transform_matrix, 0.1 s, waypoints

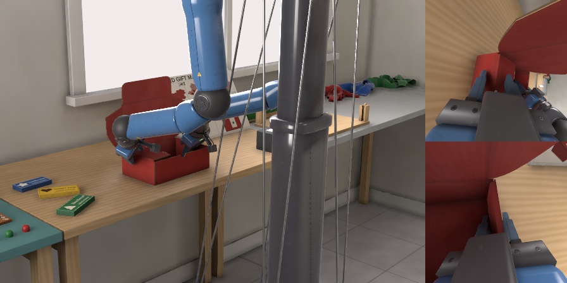R 438 -111 30, 54 -23 -81, 2 -96 29, 30. L 436 139 85, 56 -57 -60, 1 -71 70, 42. Base. Camera -1091 1334 675, 67 -69 -27, -71 -70 1
right matrix: 0.840 0.024 0.542 0.438 0.175 -0.957 -0.229 -0.111 0.514 0.288 -0.808 0.030; gripper: 0.030
left matrix: 0.828 0.012 0.561 0.436 0.399 -0.715 -0.574 0.139 0.394 0.699 -0.596 0.085; gripper: 0.042
base: 0.000 0.000 0.000

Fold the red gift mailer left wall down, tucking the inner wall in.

right matrix: 0.830 0.011 0.558 0.439 0.180 -0.951 -0.250 -0.113 0.528 0.308 -0.791 0.024; gripper: 0.027
left matrix: 0.830 0.015 0.557 0.437 0.274 -0.881 -0.385 0.130 0.485 0.472 -0.736 0.066
